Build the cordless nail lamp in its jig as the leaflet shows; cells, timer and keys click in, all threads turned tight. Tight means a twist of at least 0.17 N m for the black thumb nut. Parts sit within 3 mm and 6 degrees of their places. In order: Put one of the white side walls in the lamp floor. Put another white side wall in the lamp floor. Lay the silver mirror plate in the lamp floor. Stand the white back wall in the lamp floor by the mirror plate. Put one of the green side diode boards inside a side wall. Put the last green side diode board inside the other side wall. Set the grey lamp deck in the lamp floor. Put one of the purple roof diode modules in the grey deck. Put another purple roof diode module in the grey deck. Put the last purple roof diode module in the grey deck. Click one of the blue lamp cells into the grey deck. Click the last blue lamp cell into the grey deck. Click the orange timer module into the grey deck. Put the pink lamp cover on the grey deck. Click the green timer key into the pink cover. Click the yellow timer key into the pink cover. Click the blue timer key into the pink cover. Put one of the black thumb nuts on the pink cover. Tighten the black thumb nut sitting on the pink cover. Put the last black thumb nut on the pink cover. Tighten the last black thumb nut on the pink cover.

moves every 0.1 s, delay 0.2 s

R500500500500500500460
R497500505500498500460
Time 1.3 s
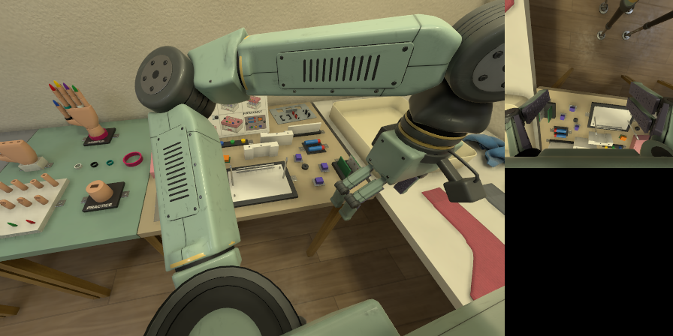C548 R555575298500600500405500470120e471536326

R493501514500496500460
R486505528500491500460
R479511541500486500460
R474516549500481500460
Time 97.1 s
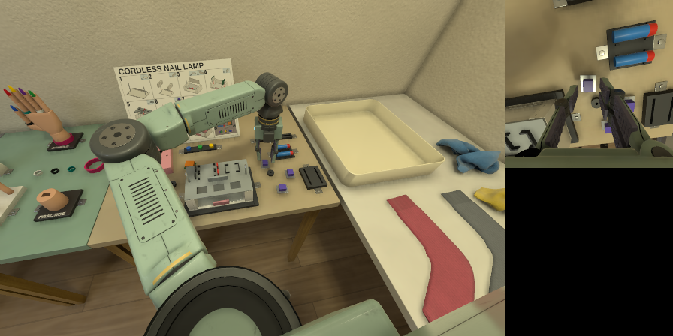C548 R513623374500600500600500499036e441565320

R500507500
hold
hold
R500500500500500500464
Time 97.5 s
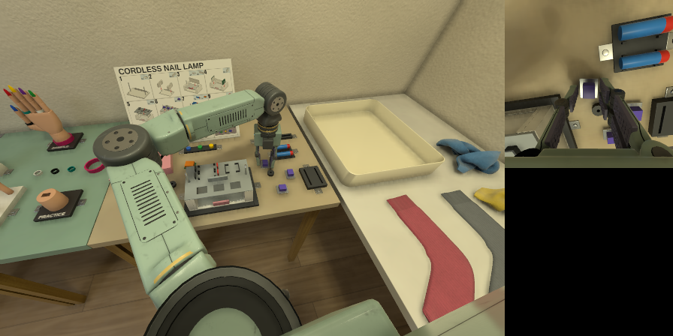C548 R513628374500600500600500500036e441566320

hold
hold
hold
hold
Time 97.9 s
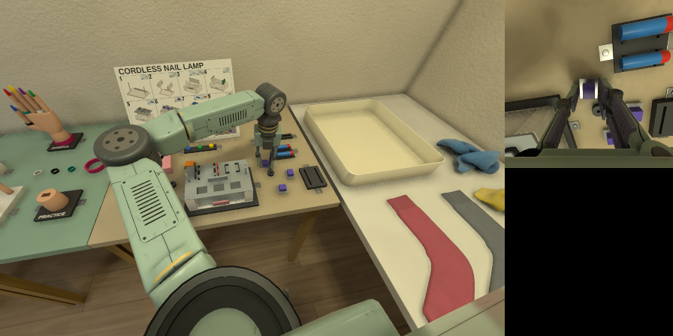C548 R513628374500600500600500500025e441566320

hold
hold
hold
hold
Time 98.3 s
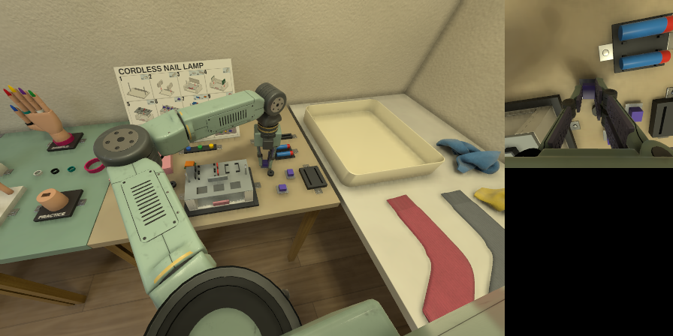C548 R513628374500600500600500500019e441566320

hold
R499487500500504500500
R498472498500508500500
R492455494500516500500
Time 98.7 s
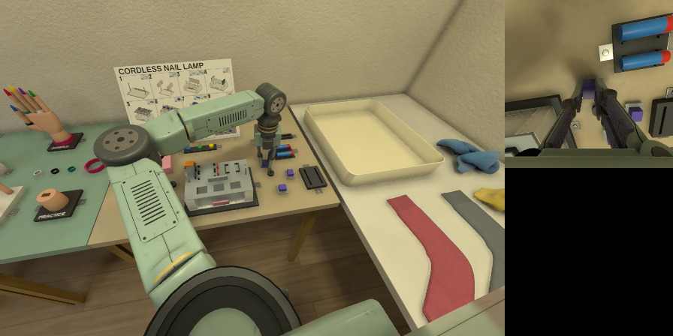C548 R513628374500600500600500499019e441566320

R485447488500523500500
R473447478500530500500
R463455470499534500500
R455470464499536500500e465485458
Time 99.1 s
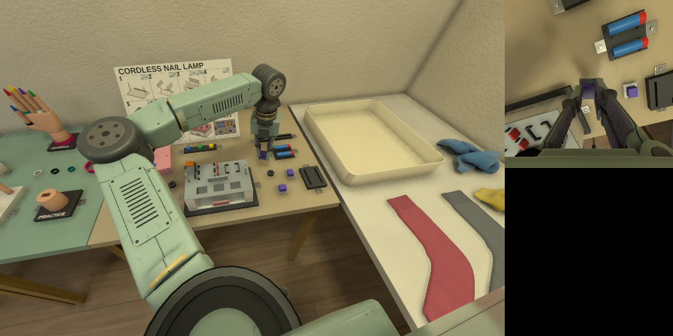C548 R509609370500600501596500474019e436557314

R452481461499536500500e464490453
R450490459499536500500e464491446
R450497459499535500500e467498444
R448503458499534501500e469497437
